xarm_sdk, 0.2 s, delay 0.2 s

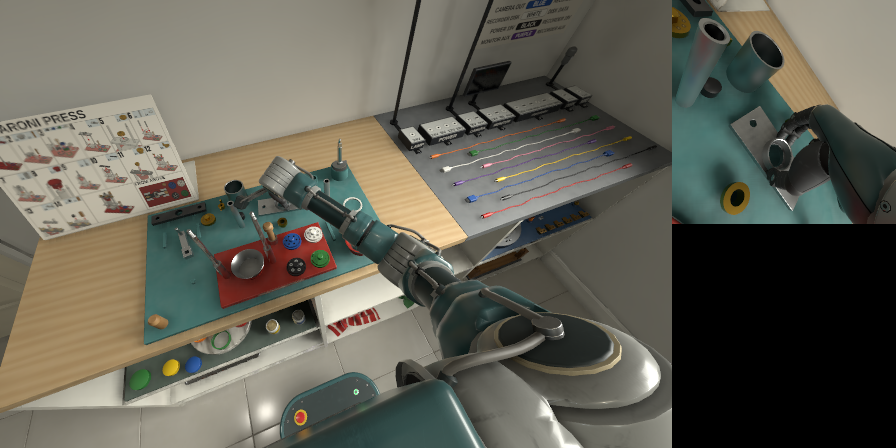R 644 -54 36, 4 -15 -99, 98 19 1, 40, tips 15 19 124, 24 74 125, 6 75 125, -10 40 61, -21 39 55. Base. Camera 121 -28 639, 53 -20 -83, -36 -93 0
arm.set_servo_cartesian([643.7, -53.9, 36.1, 179.7, 9.1, 101.0])
arm.set_gripper_position(356)
arm.move_thumb(15.3, 19.2, 124.4)
arm.move_index(23.7, 74.4, 125.3)
arm.move_middle(6.4, 74.5, 125.3)
arm.move_ring(-9.7, 40.0, 61.4)
arm.move_little(-20.5, 39.1, 55.4)
base.move(0.0, 0.0, 0.0)

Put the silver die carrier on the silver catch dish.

arm.set_servo_cartesian([643.0, -54.1, 39.4, 179.8, 9.0, 101.0])
arm.set_gripper_position(228)
arm.move_thumb(16.0, 38.7, 119.8)
arm.move_index(22.6, 62.7, 123.3)
arm.move_middle(6.3, 62.9, 122.3)
arm.move_ring(-9.7, 40.0, 58.5)
arm.move_little(-20.5, 39.1, 53.1)
